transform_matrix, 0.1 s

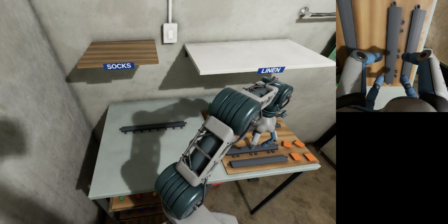R 410 -307 909, -6 0 -100, -75 66 5, 71, tips 0 -45 158, 45 0 158, 0 45 158, -45 0 157. Base. Camera 23 150 1496, 73 -11 -67, -15 -99 0
matrix: -0.654 -0.754 -0.062 0.410 -0.755 0.655 -0.002 -0.307 0.042 0.045 -0.998 0.909; gripper: 0.071; thumb: 0.000 -0.045 0.158; index: 0.045 0.000 0.158; middle: 0.000 0.045 0.158; ring: -0.045 0.000 0.157
base: 0.000 0.000 0.000

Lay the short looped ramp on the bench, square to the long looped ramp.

matrix: -0.715 -0.697 -0.061 0.405 -0.698 0.716 0.003 -0.322 0.042 0.045 -0.998 0.901; thumb: 0.000 -0.046 0.157; middle: 0.000 0.045 0.157; ring: -0.044 0.000 0.158
